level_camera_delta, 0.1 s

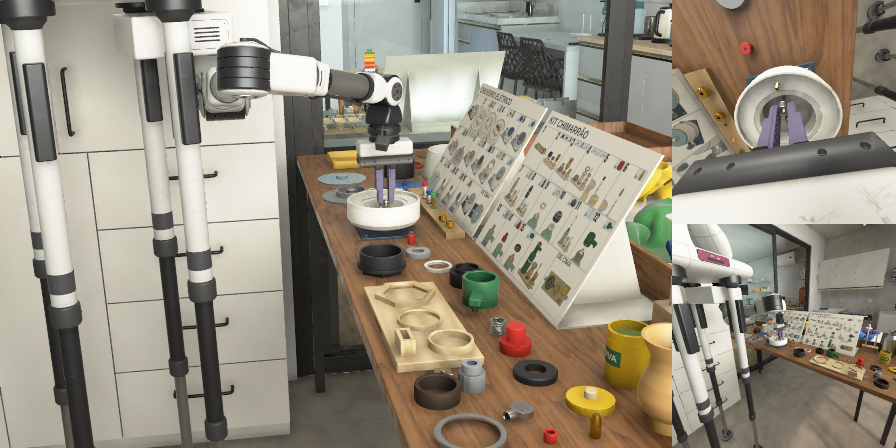R 91 446 1632, 1 100 0, -99 1 -13, 11. Base. Camera 527, -1 29 96, 100 3 0

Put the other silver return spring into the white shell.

R500503500500500500497 B500500500
